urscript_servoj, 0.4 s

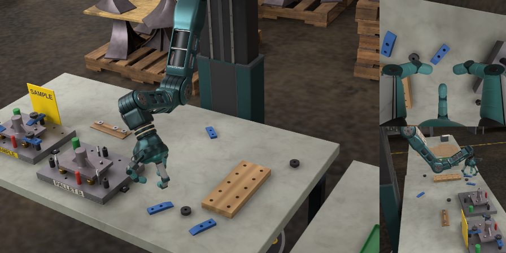R joints -8 26 90 34 -93 129, 530 127 94, 0 0 -100, -37 -93 0, 45, tips 0 -31 136, 27 15 136, -27 15 136. Torso joints 751. Base. Camera 1520 1020 1080, -68 -51 -52, -56 82 -8
servoj([-0.1439, 0.4458, 1.5743, 0.5938, -1.6203, 2.2442])
rq_move(178)
set_thumb([0.000, -0.031, 0.136])
set_index([0.027, 0.015, 0.136])
set_middle([-0.027, 0.015, 0.136])
set_torso([0.751])
set_base([0.000, 0.000, 0.0000])

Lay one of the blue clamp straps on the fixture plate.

servoj([-0.1617, 0.3981, 1.4951, 0.5248, -1.4287, 2.3089])
rq_move(177)
set_thumb([0.000, -0.031, 0.137])
set_index([0.027, 0.016, 0.136])
set_middle([-0.027, 0.016, 0.136])
